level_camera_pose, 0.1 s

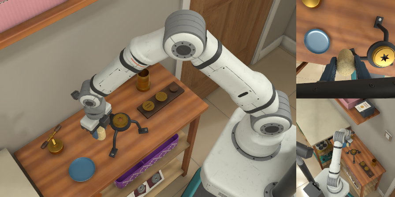R -169 1068 632, -1 100 0, 55 0 84, 37. Base. Camera 1221, 0 81 59, 100 -1 0
R458767408499600500555500584037 B500500500

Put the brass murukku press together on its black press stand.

R466763417500600500555500584036
